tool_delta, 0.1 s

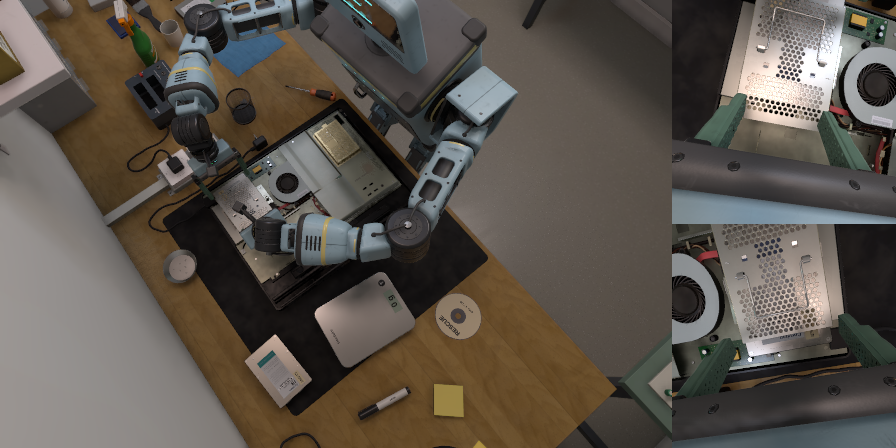R -333 1115 500, 21 94 -26, -79 0 -62, 110. L -241 1119 380, -32 85 42, 80 0 60, 77. Base. Camera 1237, -2 95 32, 100 3 0

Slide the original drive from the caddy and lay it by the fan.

R479499496500516500500 L516499506500483500500 B500500500
